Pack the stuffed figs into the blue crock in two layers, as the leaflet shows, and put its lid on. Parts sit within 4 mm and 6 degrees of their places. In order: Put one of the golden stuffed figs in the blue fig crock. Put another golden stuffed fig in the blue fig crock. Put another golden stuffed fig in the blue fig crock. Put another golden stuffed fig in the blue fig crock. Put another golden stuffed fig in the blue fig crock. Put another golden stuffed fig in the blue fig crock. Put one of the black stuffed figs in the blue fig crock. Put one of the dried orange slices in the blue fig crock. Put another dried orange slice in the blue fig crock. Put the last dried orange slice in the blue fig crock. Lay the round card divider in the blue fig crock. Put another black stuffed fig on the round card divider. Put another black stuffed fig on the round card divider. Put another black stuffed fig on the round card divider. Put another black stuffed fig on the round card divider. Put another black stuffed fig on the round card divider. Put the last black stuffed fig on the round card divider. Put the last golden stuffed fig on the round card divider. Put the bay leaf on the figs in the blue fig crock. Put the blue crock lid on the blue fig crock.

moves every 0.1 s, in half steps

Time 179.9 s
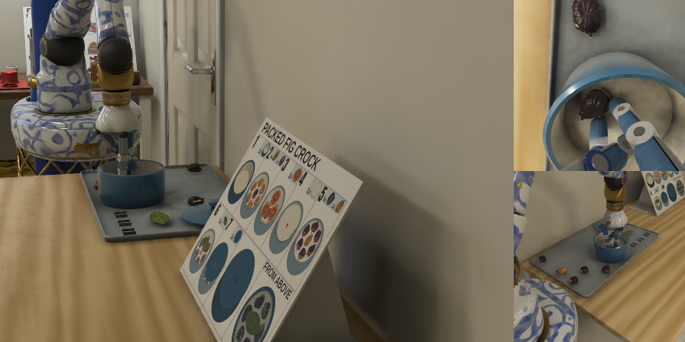C515 R428626695500600500600500496030t500534630i512513656m485508655e409510754

hold
hold
R497500500500496500500
R493500502500494500500
R492498504500492500500
R494498505500492500500
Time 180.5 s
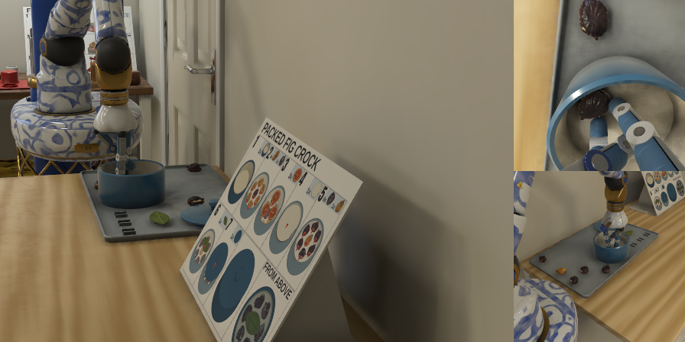C515 R427626696500600500600500500030t500534630i512513656m485508655e408510754

R496500502
R500496500
R512476497
R525458496
R540454490
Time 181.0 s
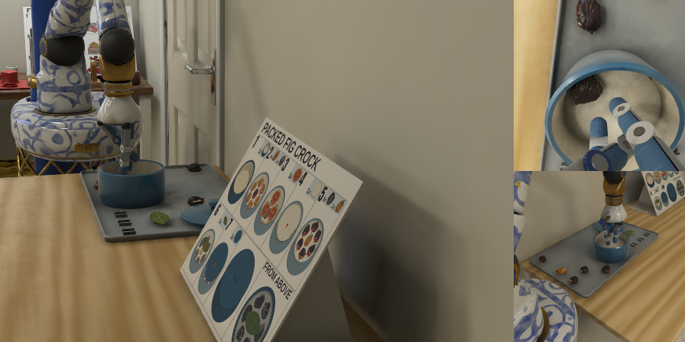C515 R430620695500600500600500502030t500534630i512513656m485508655e408508756

R545460483
R530478487
R511492496
hold
R500500500
Rt500499501i501500500
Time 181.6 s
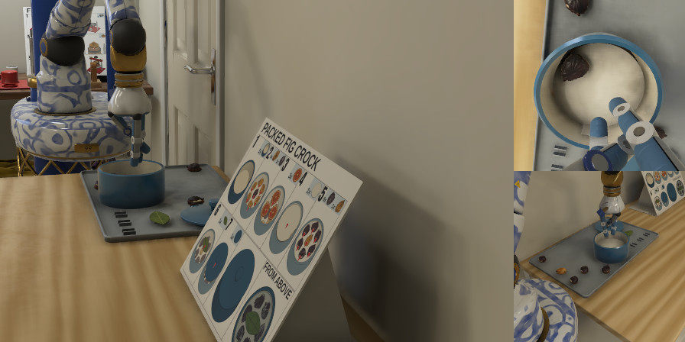C515 R436616693500600500600500502030t500534630i512513656m485508655e410509756

Rt500485511i509504501m491505501
Rt500454524i529514501m473516501
Rt500424524i546522496m456526496
Rt500406506i548524490m454527490
Rt500433495i534517490m467519490
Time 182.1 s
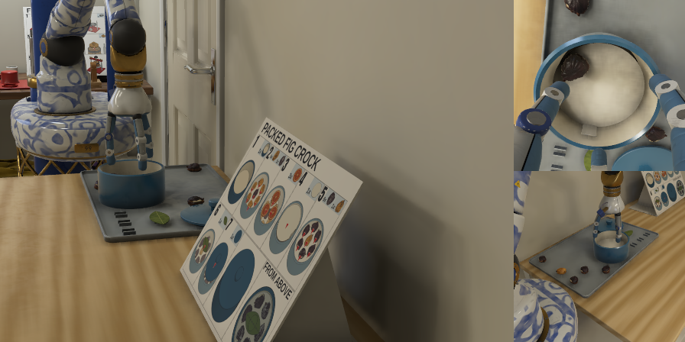C515 R436616693500600500600500502113t500443655i559535652m441534652e410509756

hold
Rt500485494
hold
R501500498500502500500t500499498i499499499m502500499
R507500498500516500500t500508499i494496499m507497499
